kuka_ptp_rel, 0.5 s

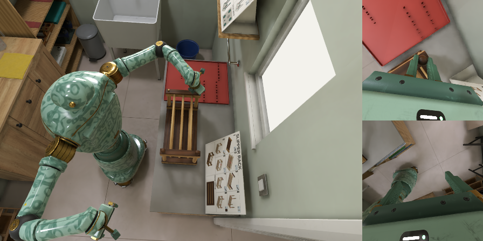R joints 139 76 -107 106 158 -139 84, 403 -424 309, 0 0 -100, 0 -100 0, 110. L joints 108 55 -90 93 119 -125 141, 550 388 240, 17 31 -94, 89 -46 1, 22. Torso joints 304. Base. Camera 660 -317 1297, -12 41 -90, 94 35 3

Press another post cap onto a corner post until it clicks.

R: PTP_REL {A1 -0.01, A2 0.14, A3 0.00, A4 0.11, A5 -0.05, A6 0.01, A7 -0.02}
L: PTP_REL {A1 1.43, A2 -0.43, A3 -0.40, A4 -0.75, A5 1.89, A6 -1.60, A7 0.85}
L: GRIP(0.0)
